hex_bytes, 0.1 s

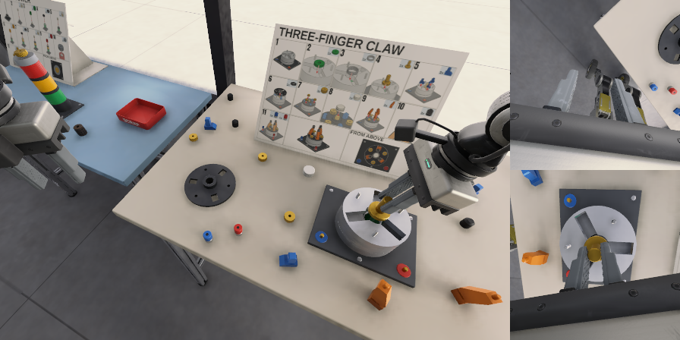R 244 368 218, -29 96 5, 17 0 99, 17. L -313 296 219, 0 100 0, 98 0 22, 47. Base. Head 0 52. Camera 490, 0 78 62, 100 0 0

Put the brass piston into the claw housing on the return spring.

7F980081E800800800FFF800800800800800800926800800800800800
